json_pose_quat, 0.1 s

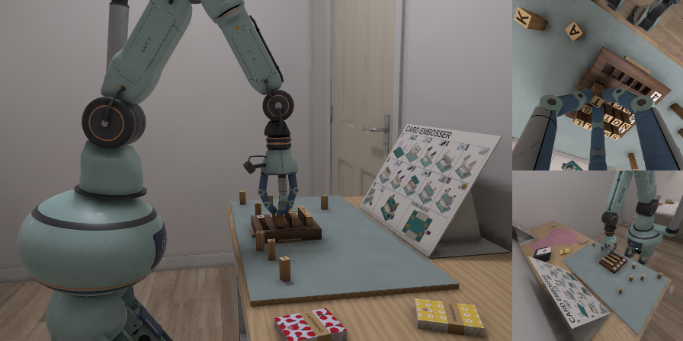R 356 -48 90, 0 0 -100, 0 100 0, 16, tips 0 -16 147, 14 8 147, -13 8 147. Base. Camera 189 -1007 364, 11 98 -18, 99 -12 -3
{"arm": {"position": [0.356, -0.048, 0.090], "rotation": [0.000, -0.002, -1.000, 0.000], "gripper": 0.016, "thumb": [0.000, -0.016, 0.147], "index": [0.014, 0.008, 0.147], "middle": [-0.013, 0.008, 0.147]}, "base": [0.000, 0.000, 0.000]}

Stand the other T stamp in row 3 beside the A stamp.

{"arm": {"position": [0.355, -0.047, 0.089], "rotation": [0.000, 0.000, -1.000, 0.004], "gripper": 0.001, "thumb": [0.000, -0.011, 0.145], "index": [0.007, 0.006, 0.144], "middle": [-0.007, 0.006, 0.144]}}
